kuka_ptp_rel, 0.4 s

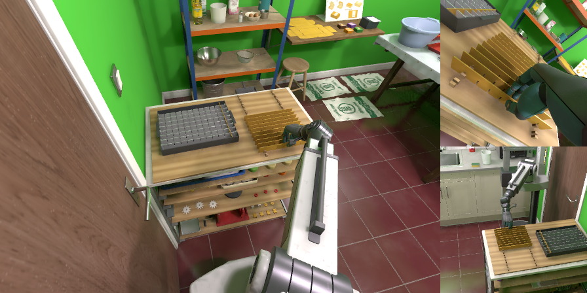R joints 33 82 44 30 -51 -49, 609 -256 932, 7 0 -100, 100 7 7, 8, tips 15 36 122, 24 59 122, 7 59 123, -8 31 78, -18 32 70. Torso joints 698. Base. Head -10 50. Camera 29 157 1673, 63 -11 -77, -17 -99 0

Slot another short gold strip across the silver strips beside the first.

PTP_REL {A1 -0.02, A2 -0.25, A3 0.4, A4 0.09, A5 0.23, A6 -0.14}
GRIP(2.8)
SET_thumb({thumb_x -0.3, thumb_y 4.3, thumb_z 0.0})
SET_index({index_x 0.0, index_y 1.0, index_z 0.0})
SET_middle({middle_x 0.0, middle_y -3.2, middle_z 0.0})
